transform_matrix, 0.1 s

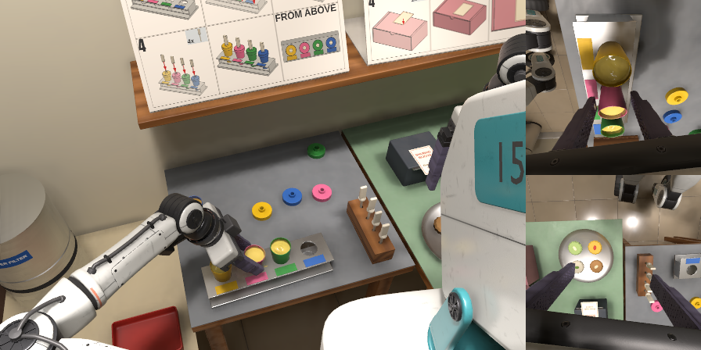R 422 -177 285, 0 0 -100, 0 100 0, 128. L 421 246 84, 15 -42 -90, 94 35 0, 58. Base. Camera -87 225 932, 66 -2 -75, -9 -99 -5
right matrix: -1.000 0.000 0.000 0.422 0.000 1.000 0.000 -0.177 0.000 0.000 -1.000 0.285; gripper: 0.128
left matrix: -0.310 0.939 0.151 0.421 0.841 0.345 -0.416 0.246 -0.443 -0.001 -0.897 0.084; gripper: 0.058
base: 0.000 0.000 0.000

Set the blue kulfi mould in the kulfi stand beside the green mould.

right matrix: -1.000 0.001 0.000 0.422 0.001 1.000 0.000 -0.177 0.000 0.000 -1.000 0.285
left matrix: -0.314 0.937 0.154 0.419 0.840 0.350 -0.416 0.259 -0.443 -0.001 -0.896 0.108
